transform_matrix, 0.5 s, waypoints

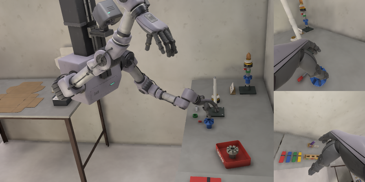R 608 -156 1542, 0 0 -100, 100 0 0, 96, tips 15 -12 123, 26 105 124, 5 106 125, -16 106 122, -40 102 103. L 434 557 839, 51 0 -86, -1 -100 -1, 78, tips 15 0 125, 25 -93 126, 5 -93 125, -11 -40 66, -27 -38 59. Base. Camera 1262 -999 1912, -62 65 -44, 76 64 -13
right matrix: 0.000 1.000 0.000 0.608 1.000 0.000 0.000 -0.156 0.000 0.000 -1.000 1.542; gripper: 0.096; thumb: 0.015 -0.012 0.123; index: 0.026 0.105 0.124; middle: 0.005 0.106 0.125; ring: -0.016 0.106 0.122; little: -0.040 0.102 0.103
left matrix: 0.862 -0.008 0.507 0.434 -0.010 -1.000 0.001 0.557 0.507 -0.006 -0.862 0.839; gripper: 0.078; thumb: 0.015 0.000 0.125; index: 0.025 -0.093 0.126; middle: 0.005 -0.093 0.125; ring: -0.011 -0.040 0.066; little: -0.027 -0.038 0.059
base: 0.000 0.000 0.000

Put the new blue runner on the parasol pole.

right matrix: 0.000 1.000 0.000 0.607 1.000 0.000 0.000 -0.156 0.000 0.000 -1.000 1.542
left matrix: 0.866 -0.011 0.499 0.403 -0.011 -1.000 -0.004 0.534 0.499 -0.002 -0.866 0.827; thumb: 0.015 -0.001 0.125
